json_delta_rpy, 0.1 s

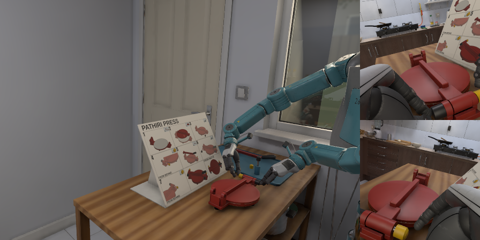R 483 -177 41, -28 48 -83, 69 70 17, 12, tips 15 28 124, 15 66 125, 7 43 73. L 397 -95 41, 50 -28 -82, -68 -71 -18, 0, tips 13 -38 123, 19 -49 125, 6 -44 69. Base. Camera 758 780 466, -3 -98 -21, -100 2 4

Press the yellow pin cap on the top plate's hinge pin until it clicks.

{"right": {"position": {"x": 0.5, "y": -0.6, "z": 0.0}}}
